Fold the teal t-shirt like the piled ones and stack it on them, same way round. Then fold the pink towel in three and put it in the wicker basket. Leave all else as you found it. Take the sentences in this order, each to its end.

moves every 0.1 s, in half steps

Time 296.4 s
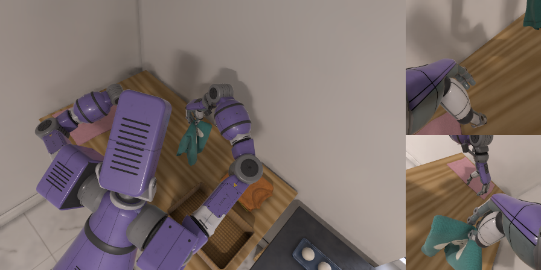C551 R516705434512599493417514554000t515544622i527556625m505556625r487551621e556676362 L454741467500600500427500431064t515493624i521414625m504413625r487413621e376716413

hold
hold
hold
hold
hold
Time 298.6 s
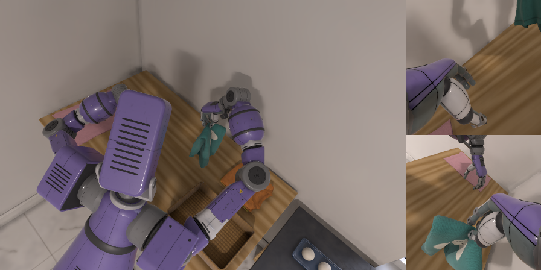C551 R532705432511599492420513558000t515544622i527556625m505556625r487551621e562678356 L462740464503600499421502439064t515493624i521414625m504413625r487413621e381720416

R536498493497502499500 L517496495499506498500
R536498493500504500500e511494488 L519496494499506498500
R537498490e513498483 L521496493499508498500
R539498490500504500500e511498488 L520496491499508498500
R539500490e512502484 L520498491499506498500
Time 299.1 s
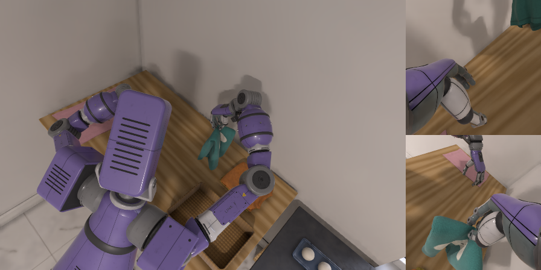C551 R542704429511599491422514561000t515544622i527556625m505556625r487551621e565678353 L467739462504600498417503445064t515493624i521414625m504413625r487413621e385721417

R538498488500504500500e512500486 L521496493497508499500
R539498485500504500500e513500483 L521494493499508498500
R541500485500504500500e513502483 L522498491499508498500
R539498483500504500500e513498481 L523498493499508498500
R538500481e513500481 L523496493499508498500
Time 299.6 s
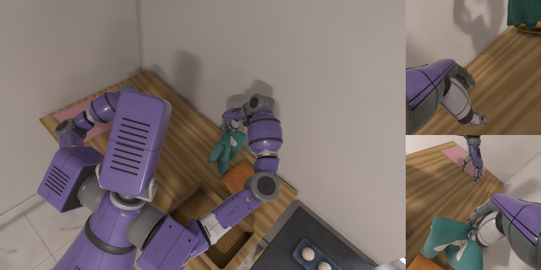C551 R553704425510599491424514564000t515544622i527556625m505556625r487551621e568678348 L473738460506600497413503451064t515493624i521414625m504413625r487413621e390723420

R538500480500504500500 L525494492499508496500
R537500478 L525496492499508496500
R538500475498504501500 L524496490499508498500
R536498474 L524496490499508498500
R535498472499502498500 L525496492499510496500
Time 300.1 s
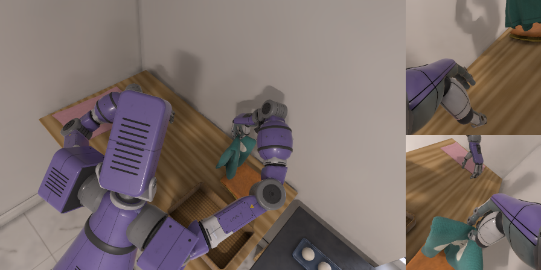C551 R563704419510599490426514566000t515544622i527556625m505556625r487551621e572679342 L480737457508600496410505458064t515493624i521414625m504413625r487413621e395724421

R537500471 L527496491497510497500
R537500471497500499500 L525496492499508498500
R537500471 L525496492499508498500
R535500472499500498500 L525496492499510498500
R536500469499502498500 L526496490499510498500
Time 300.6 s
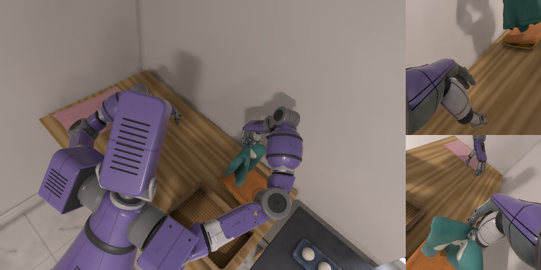C551 R573704411511599490426515566000t515544622i527556625m505556625r487551621e576680336 L487736455509599493406507466064t515493624i521414625m504413625r487413621e401725423

R536500469497502499500e509496474 L524496490499508496500
R537500471e507494475 L525496492499508496500
R535500472499500498500 L525496492499508498500
R533502473 L525496492499508498500
R533502471497500499500 L523496493499508498500
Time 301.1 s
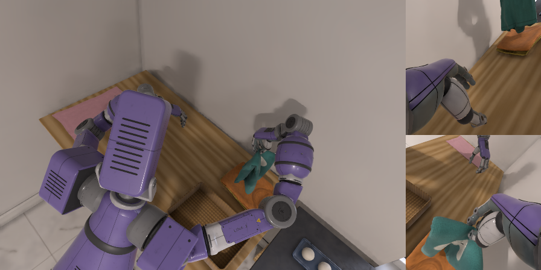C551 R583704403512599489427517567000t515544622i527556625m505556625r487551621e578680330 L494735452511599492404509474064t515493624i521414625m504413625r487413621e407726425

R531500473 L523496493499508498500
R533500473499502498500 L523496493499508496500
R531500473 L521496493499508496500
R529500474497500499500 L520496491499508498500
R529500474497500499500 L518496492499506498500
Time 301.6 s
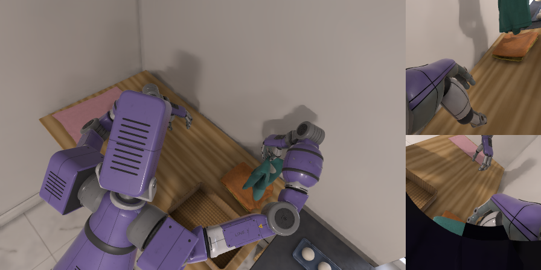C551 R592704395513598487428518567000t515544622i527556625m505556625r487551621e580680326 L500734450513599490402511481064t515493624i521414625m504413625r487413621e412726426

R529500474 L521498493499506498500
R527502474499500498500 L519498494499508498500
R526502477 L519496494499508498500
R526500477 L517496495499506498500
R524500478499502498500 L517498495499504498500
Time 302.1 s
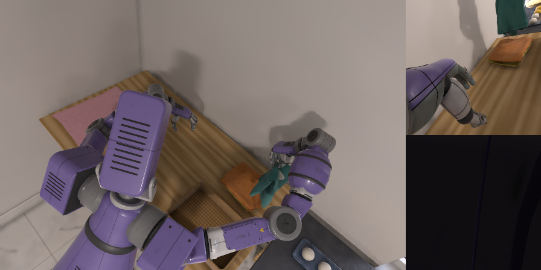C551 R599705388514598487428519567000t515544622i527556625m505556625r487551621e581681322 L505733448514598488402512487064t515493624i521414625m504413625r487413621e417726426

R524500478 L517498495499506498500
R523500480e501492491 L515496493499506498500
R523500480 L515496495499506498500
R521500481497500499500 L515498495499506498500
R523502480 L515498495
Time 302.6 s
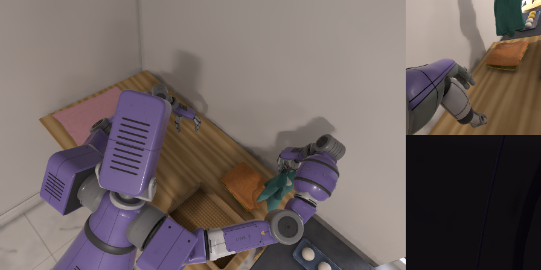C551 R606705382515598486429520567000t515544622i527556625m505556625r487551621e581680320 L510732447515598487401514493064t515493624i521414625m504413625r487413621e421725427

R521502481 L515498495499504498500
R520500479 L515498495499506498500
R519500481 L513498494
R512500490 L508498498500502500500
R503500497 L502500499
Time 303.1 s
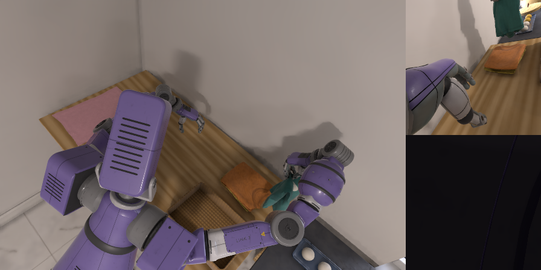C551 R611705378515598486429520567000t515544622i527556625m505556625r487551621e581680319 L514731445515598486401515496064t515493624i521414625m504413625r487413621e425725427

hold
hold
hold
hold
hold
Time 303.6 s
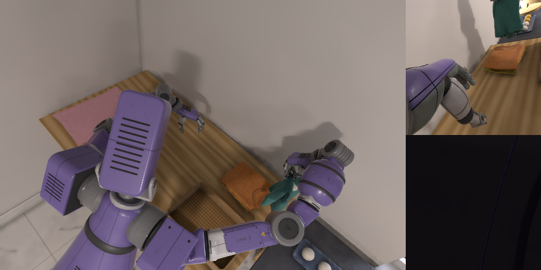C551 R611705378515598486429521567000t515544622i527556625m505556625r487551621e581680319 L513732445515598486401515496064t515493624i521414625m504413625r487413621e425725427

hold
hold
hold
hold
hold
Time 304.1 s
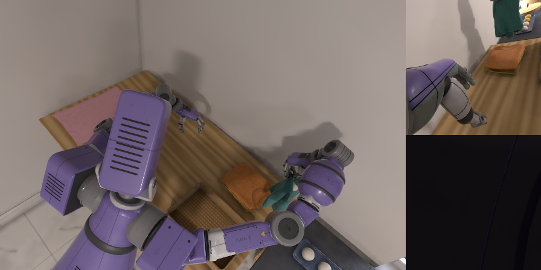C551 R611705378515598486429521567000t515544622i527556625m505556625r487551621e581680319 L513732445515598486401515496064t515493624i521414625m504413625r487413621e425725427

hold
hold
hold
hold
hold
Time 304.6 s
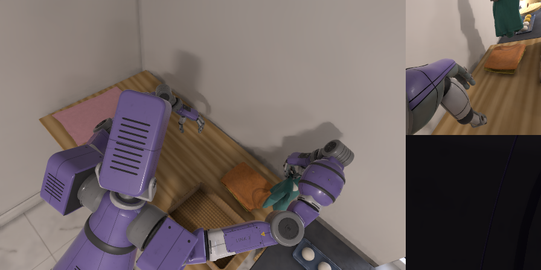C551 R611705378515598486429521567000t515544622i527556625m505556625r487551621e581680319 L513732445515598486401515496064t515493624i521414625m504413625r487413621e425725427

hold
hold
hold
hold
hold
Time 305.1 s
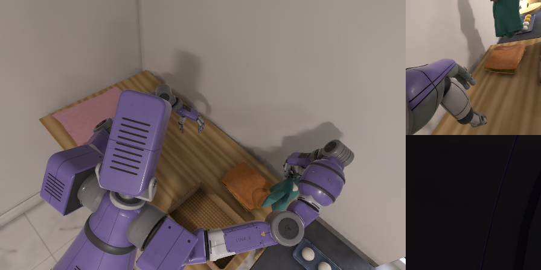C551 R611705378515598486429521567000t515544622i527556625m505556625r487551621e581680319 L513732445515598486401515496064t515493624i521414625m504413625r487413621e425725427

hold
hold
hold
hold
hold
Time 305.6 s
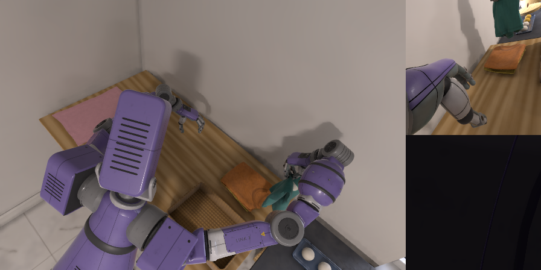C551 R611705378515598486429521567000t515544622i527556625m505556625r487551621e581680319 L513732445515598486401515496064t515493624i521414625m504413625r487413621e425725427

hold
hold
hold
hold
hold
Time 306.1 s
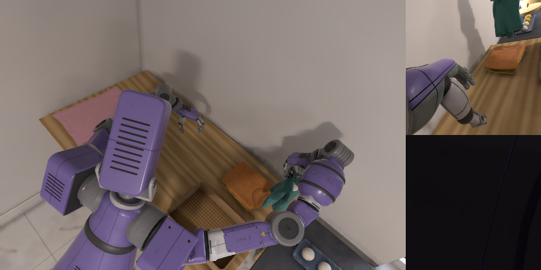C551 R611705378515598486429521567000t515544622i527556625m505556625r487551621e581680319 L513732445515598486401515496064t515493624i521414625m504413625r487413621e425725427

hold
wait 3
R504508499
R505516496499502498500
R505520496
R504518499
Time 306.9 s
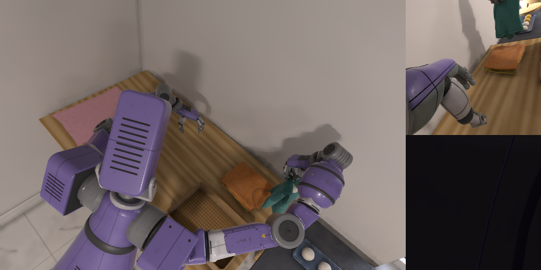C551 R612709377516598485430521568000t515544622i527556625m505556625r487551621e582681318 L513732445515598486401515496064t515493624i521414625m504413625r487413621e425725427

R503520501
R503520501499500498500
R502520499
R502522499497502499500
R500524500
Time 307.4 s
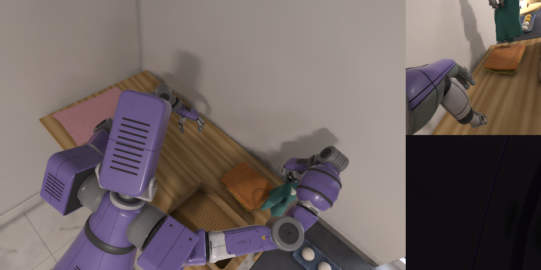C551 R613715377516597484431523568000t515544622i527556625m505556625r487551621e582684316 L513732445515598486401515496064t515493624i521414625m504413625r487413621e425725427

R497524503499500498500
R494524506499500496500
R492524509497500497500
R488526510497500497500
R485526513497500497500e501506497
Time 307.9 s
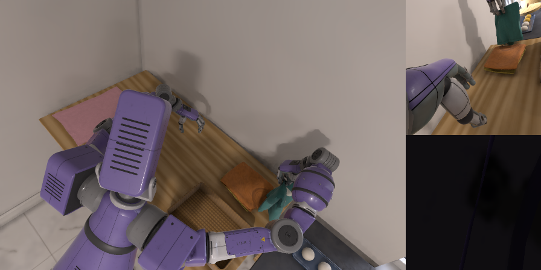C551 R610722379519596482431526568000t515544622i527556625m505556625r487551621e583687315 L513732445515598486401515496064t515493624i521414625m504413625r487413621e425725427

R485524513497500497500e499504498
R484522516497500497500e501502504
R483522518497500497500
R482520516496500495500
R481518519496500495500
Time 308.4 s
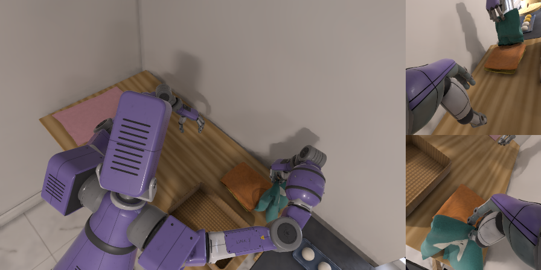C551 R606727383523595479432531567000t515544622i527556625m505556625r487551621e583688316 L513731445515598486401515496064t515493624i521414625m504413625r487413621e425725427

R479520519494500496500
R480520521494500496500
R480518521496500495500
R479518519496500495500
R479518519496500495500
